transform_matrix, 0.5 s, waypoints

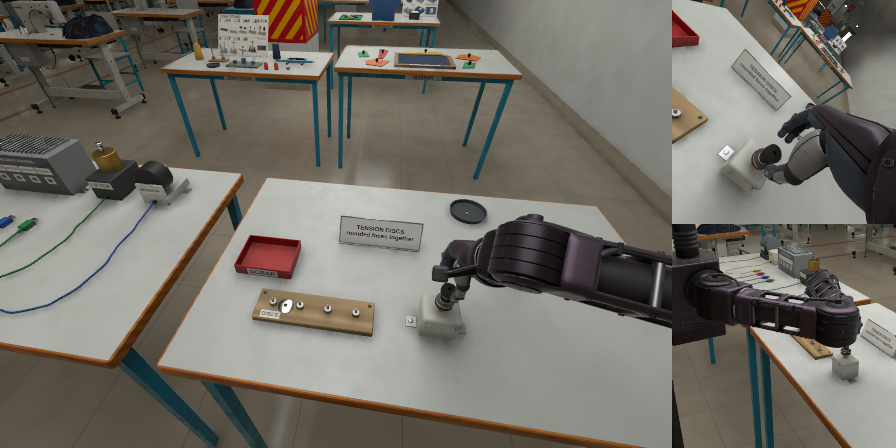R 456 -160 138, 0 0 -100, 100 0 0, 40, tips 13 13 104, 20 66 105, 5 66 105, -8 34 56, -18 33 50. Base. Camera 134 5 546, 74 7 -67, 9 -100 0
matrix: -0.003 1.000 -0.001 0.456 1.000 0.003 0.001 -0.160 0.001 -0.001 -1.000 0.138; gripper: 0.040; thumb: 0.013 0.013 0.104; index: 0.020 0.066 0.105; middle: 0.005 0.066 0.105; ring: -0.008 0.034 0.056; little: -0.018 0.033 0.050
base: 0.000 0.000 0.000

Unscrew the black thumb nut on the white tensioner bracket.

matrix: -0.002 1.000 0.000 0.456 1.000 0.002 0.000 -0.160 0.000 0.000 -1.000 0.119; gripper: 0.034; thumb: 0.013 0.016 0.104; index: 0.020 0.063 0.105; middle: 0.005 0.062 0.105; ring: -0.008 0.034 0.055; little: -0.018 0.033 0.051
